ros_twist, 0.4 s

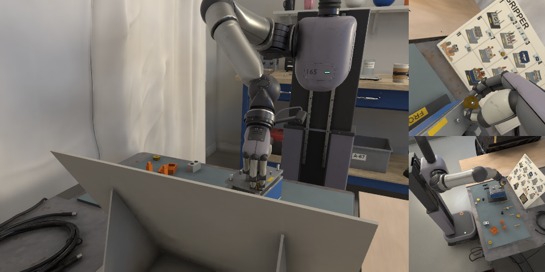R 557 -48 867, 0 0 -100, 99 15 0, 18, tips 10 25 104, 20 54 105, 5 56 106, -8 35 48. Base. Camera 1099 100 1146, -85 -43 -31, -45 89 0

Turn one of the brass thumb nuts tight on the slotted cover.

twist: {linear: {x: 0.001, y: 0.000, z: 0.000}, angular: {x: 0.01, y: 0.01, z: -0.13}}
gripper: {position: 0.002}
thumb: {thumb_x: 0.000, thumb_y: 0.000, thumb_z: 0.000}
index: {index_x: 0.000, index_y: 0.000, index_z: 0.000}
middle: {middle_x: 0.000, middle_y: 0.000, middle_z: 0.000}
ring: {ring_x: 0.000, ring_y: 0.002, ring_z: -0.002}
cmd_vel: {linear: {x: 0.000, y: 0.000}, angular: {z: 0.000}}
